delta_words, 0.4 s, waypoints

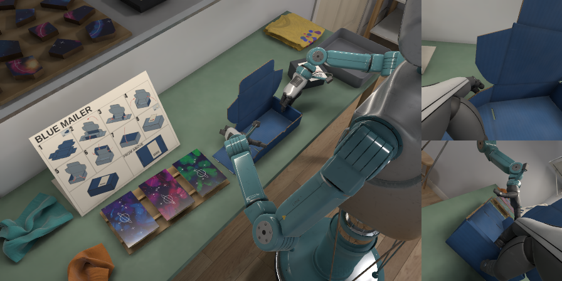R 298 1036 1013, -18 98 -9, -70 -19 -68, 0, tips 15 38 124, 16 60 124, 6 45 63. L 139 1019 850, 62 66 43, 71 -25 -65, 96, tips 15 37 106, 21 -130 107, 4 -130 108. Base. Camera 1856, 1 77 63, 100 -1 0

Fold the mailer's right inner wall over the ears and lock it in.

R right 1 down 7 tipaway 0t500506498i500498500m500500501 L left 8 down 9 near 11 tipaway 4 ccw 1 tipleft 9t500500499i500500499m500500500 B500500500
